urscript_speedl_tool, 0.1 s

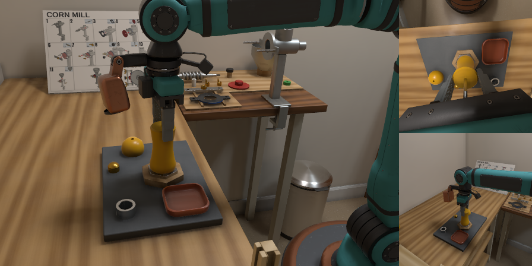R -62 318 640, 0 100 0, 40 0 -91, 51. Camera 454, 2 45 89, 100 -4 0

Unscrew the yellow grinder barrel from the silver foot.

speedl(in_tool([0.000, 0.000, 0.000, 0.01, 0.01, -2.09]), a=5)
rq_move(160)
